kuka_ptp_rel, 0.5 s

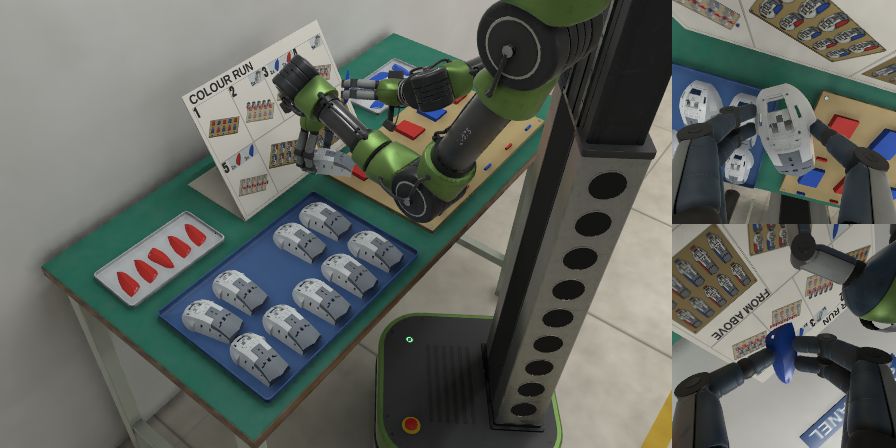R joints -41 -43 134 -57 -97 25, 348 -266 194, 93 -31 -22, 38 72 59, 17, tips 0 -18 129, 12 17 130, -12 17 130. L joints -42 16 90 35 -96 114, 403 -147 96, 0 9 -100, -44 -89 -8, 54, tips 0 35 144, 12 -36 146, -12 -37 146. Torso joints 680. Base. Camera 292 1016 1050, 4 -71 -70, -100 -6 0

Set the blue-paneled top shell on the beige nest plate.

R: PTP_REL {A1 1.61, A2 -0.60, A3 0.41, A4 0.11, A5 1.70, A6 -2.19}
R: GRIP(14.8)
L: PTP_REL {A1 2.89, A2 -2.69, A3 6.09, A4 -3.25, A5 -7.01, A6 -40.81}
L: GRIP(39.5)
